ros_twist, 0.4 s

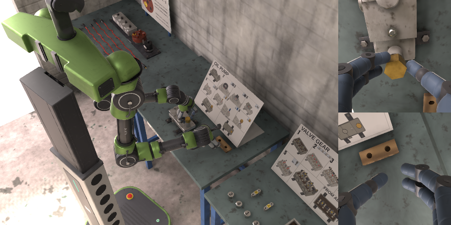R 448 -352 988, 44 -16 -88, -48 -87 -8, 18, tips 0 -18 145, 12 17 147, -12 17 146. L 502 -116 943, 0 1 -100, 90 -43 0, 26, tips 0 24 145, 12 -14 143, -12 -24 146. Base. Camera -473 -1052 2517, 45 49 -75, 68 -73 -8

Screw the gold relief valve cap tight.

right_twist: {linear: {x: 0.000, y: -0.002, z: -0.001}, angular: {x: 0.00, y: 0.00, z: 0.00}}
right_gripper: {position: 0.018}
right_thumb: {thumb_x: 0.000, thumb_y: 0.000, thumb_z: 0.000}
right_index: {index_x: 0.000, index_y: 0.000, index_z: 0.000}
right_middle: {middle_x: 0.000, middle_y: 0.000, middle_z: 0.000}
left_twist: {linear: {x: 0.001, y: -0.002, z: 0.001}, angular: {x: 0.00, y: 0.00, z: 0.00}}
left_gripper: {position: 0.036}
left_thumb: {thumb_x: 0.000, thumb_y: 0.004, thumb_z: 0.002}
left_index: {index_x: 0.000, index_y: -0.008, index_z: 0.004}
left_middle: {middle_x: 0.000, middle_y: 0.003, middle_z: 0.000}
cmd_vel: {linear: {x: 0.000, y: 0.000}, angular: {z: 0.000}}
